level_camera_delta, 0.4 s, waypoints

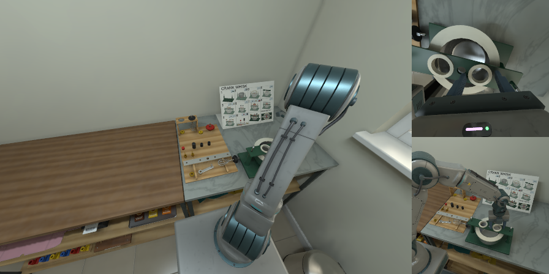R 404 551 480, 0 100 0, 84 0 54, 66. Base. Head -14 46. Camera 696, 0 72 70, 100 0 0

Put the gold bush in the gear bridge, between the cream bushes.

R465443492500531500475 B500500500
